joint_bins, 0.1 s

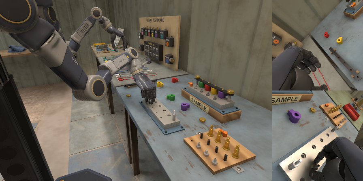R joints -29 36 -16 60 -26 -108 106, 477 -27 47, 0 0 -100, 35 -94 0, 7, tips 16 32 124, 16 63 125, 6 45 63, -10 43 56, -22 42 51. L joints 70 46 -49 109 51 -97 -4, 439 347 250, 0 0 -100, -98 18 0, 39, tips 15 -20 124, 21 -75 125, 4 -74 125, -12 -75 122, -27 -77 109. Torso joints 635. Base. Camera 204 -688 425, 28 87 -41, 94 -33 -5

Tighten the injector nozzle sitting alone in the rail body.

140 113 120 149 128 150 90 25 128 126 128 128 128 128 128 128 129 128 127 129 128 127 129 128 128 128 128 128 128 128 105 128 128 128 128 128 128 128 128 128 128 128 128 128 128 128 128 128 128 128
